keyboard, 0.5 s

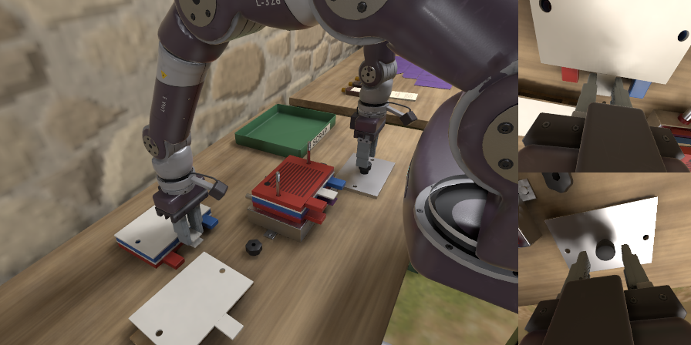R 252 445 714, 1 100 -1, 55 0 84, 50. L -171 467 486, 0 100 0, 55 0 84, 25. Base. Camera 1324, -3 56 83, 100 6 0

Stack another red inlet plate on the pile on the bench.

L> r3 w1 z16
